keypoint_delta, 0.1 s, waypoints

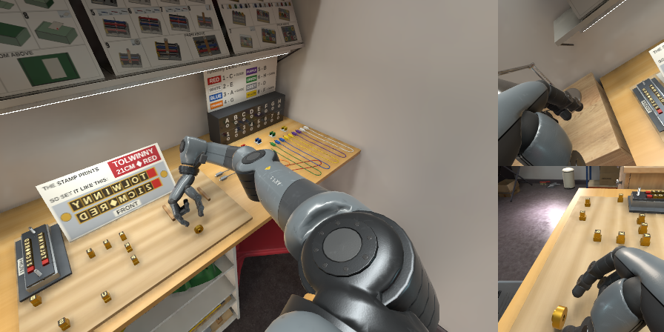R -178 567 472, 43 80 -42, -81 13 -58, 21, tips 17 21 123, 26 72 125, 6 44 74, -13 40 67. L -534 192 79, 0 100 0, 78 0 -63, 96, tips 17 13 122, 29 -106 123, 6 -107 125, -18 -107 121. Base. Head -51 38. Camera 1494, 0 61 79, 100 0 0

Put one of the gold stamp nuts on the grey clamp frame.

R502504508493497482498495491t500500500i500500500m500500500r500500500 L500499499 B500500500 E501500
